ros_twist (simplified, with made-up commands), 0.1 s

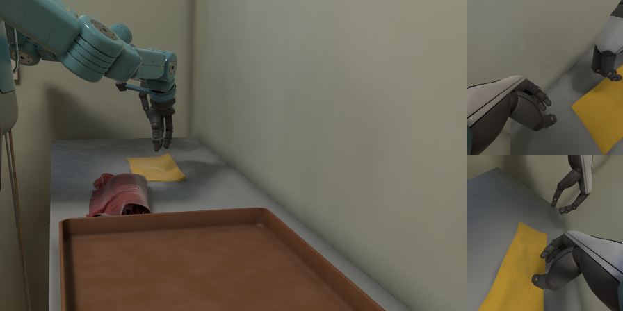R 469 107 69, -5 -3 -100, 39 92 -5, 38, tips 15 20 124, 21 73 125, 4 73 125. L 485 287 122, 0 0 -100, -100 1 0, 20, tips 15 -29 124, 21 -64 126, 4 -64 126. Base. Camera 257 -1334 353, 26 94 -21, 96 -26 3

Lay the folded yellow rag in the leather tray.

right_twist: {linear: {x: -0.043, y: 0.068, z: -0.062}, angular: {x: 0.10, y: -0.11, z: 0.97}}
right_gripper: {position: 0.038}
right_thumb: {thumb_x: 0.000, thumb_y: 0.000, thumb_z: 0.000}
right_index: {index_x: 0.000, index_y: 0.000, index_z: 0.000}
right_middle: {middle_x: 0.000, middle_y: 0.000, middle_z: 0.000}
left_twist: {linear: {x: 0.000, y: 0.000, z: 0.000}, angular: {x: 0.00, y: 0.00, z: 0.00}}
left_gripper: {position: 0.020}
left_thumb: {thumb_x: 0.000, thumb_y: 0.000, thumb_z: 0.000}
left_index: {index_x: 0.000, index_y: 0.000, index_z: 0.000}
left_middle: {middle_x: 0.000, middle_y: 0.000, middle_z: 0.000}
cmd_vel: {linear: {x: 0.000, y: 0.000}, angular: {z: 0.00}}
